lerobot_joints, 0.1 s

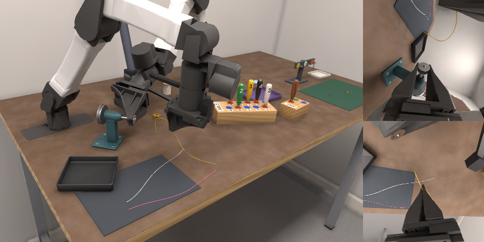R joints 23 36 67 83 81 3, 378 -131 85, -15 10 -98, -33 93 15, 0. L joints 72 24 123 -37 97 -82, 284 -188 85, 40 -85 -34, 24 -26 94, 24. Camera 885 -571 463, -65 60 -47, 66 75 6
{"right_j1.pos": 23.4, "right_j2.pos": 35.9, "right_j3.pos": 67.3, "right_j4.pos": 82.6, "right_j5.pos": 81.1, "right_j6.pos": 2.8, "right_grip.pos": 0, "left_j1.pos": 72.2, "left_j2.pos": 24.3, "left_j3.pos": 122.9, "left_j4.pos": -37.2, "left_j5.pos": 97.0, "left_j6.pos": -81.6, "left_grip.pos": 32}

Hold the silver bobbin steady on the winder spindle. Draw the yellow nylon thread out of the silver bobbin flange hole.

{"right_j1.pos": 24.1, "right_j2.pos": 38.7, "right_j3.pos": 61.9, "right_j4.pos": 85.0, "right_j5.pos": 81.0, "right_j6.pos": 3.3, "right_grip.pos": 0, "left_j1.pos": 72.2, "left_j2.pos": 24.3, "left_j3.pos": 122.9, "left_j4.pos": -37.2, "left_j5.pos": 97.0, "left_j6.pos": -81.6, "left_grip.pos": 29}
